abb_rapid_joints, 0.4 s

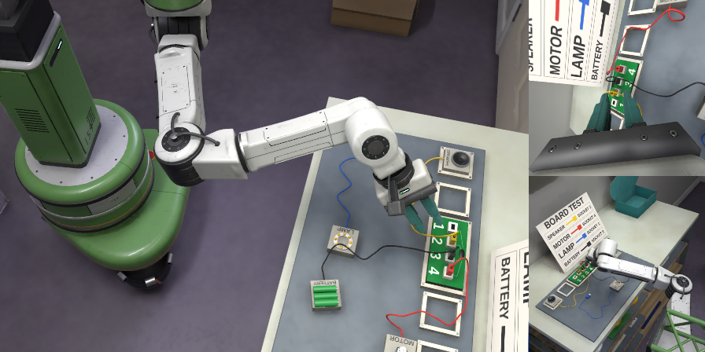R joints 82 92 -77 99 70 -72 -84, 875 -408 138, 59 -22 -78, -80 -29 -52, 25. Torso joints 211. Camera 652 -948 1075, -8 54 -84, 99 13 -2
MoveAbsJ [82.5,91.8,-76.7,99.4,70.3,-72.0,-84.5], vmax, fine, tool0;
g_MoveTo 24.7;
Set_torso [210.9];

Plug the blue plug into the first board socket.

MoveAbsJ [78.1,91.2,-74.6,100.3,67.9,-85.1,-38.7], vmax, fine, tool0;
Set_torso [210.0];
